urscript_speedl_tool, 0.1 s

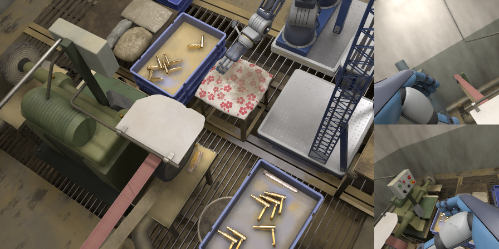R 149 1216 1553, -37 45 -82, -81 28 52, 81, tips 13 -10 103, 18 89 104, 3 90 105, -11 90 102. L -19 1336 938, -55 82 -16, 41 44 80, 60, tips 12 -3 105, 18 -76 105, 3 -75 105, -10 -76 102. Camera 2620, -11 89 45, 99 12 0

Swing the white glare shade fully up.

speedl(in_tool([0.000, 0.000, 0.000, 0.00, 0.00, 0.00]), a=5) # right
rq_move(0) # right
set_thumb([0.000, 0.000, 0.000]) # right
set_index([0.000, 0.000, 0.000]) # right
set_middle([0.000, 0.000, 0.000]) # right
set_ring([0.000, 0.000, 0.000]) # right
speedl(in_tool([-0.030, 0.041, 0.182, -0.23, -0.32, 0.61]), a=5) # left
rq_move(64) # left
set_thumb([0.000, 0.000, 0.000]) # left
set_index([0.000, 0.000, 0.000]) # left
set_middle([0.000, 0.000, 0.000]) # left
set_ring([0.000, 0.000, 0.000]) # left
